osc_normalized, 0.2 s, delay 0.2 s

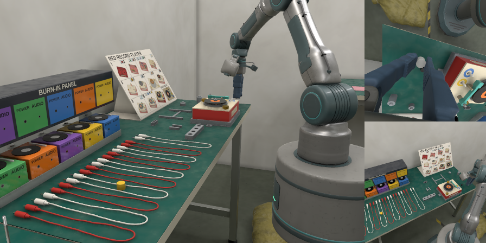R 355 -444 63, 1 13 -99, 9 99 13, 19. Base. Camera 205 1051 382, 26 -92 -29, -96 -27 -1

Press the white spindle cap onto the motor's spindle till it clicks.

[0.084, 0.270, 0.091, -0.004, 0.001, -0.002, 1.00, 0.000, 0.000, 0.000]
